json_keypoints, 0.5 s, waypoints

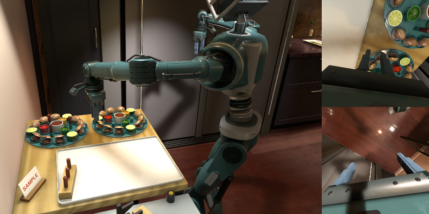R 324 -451 258, 0 0 -100, 0 100 0, 110. L 505 380 118, 0 0 -100, 78 -62 -1, 27. Base. Camera -164 1240 671, 36 -83 -42, -91 -41 4
{"right": {"points": [323.7, -450.8, 377.9, 323.7, -515.8, 257.8, 323.7, -385.8, 257.9]}, "left": {"points": [505.9, 379.0, 237.9, 523.8, 364.9, 117.7, 487.2, 394.2, 118.0]}, "base": [0.0, 0.0, 0.000]}

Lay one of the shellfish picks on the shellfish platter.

{"right": {"points": [323.7, -450.8, 377.8, 323.7, -515.8, 257.8, 323.7, -385.8, 257.7]}, "left": {"points": [457.9, 568.6, 235.4, 476.0, 554.7, 115.2, 438.7, 583.1, 115.5]}, "base": [0.0, -0.1, 0.000]}
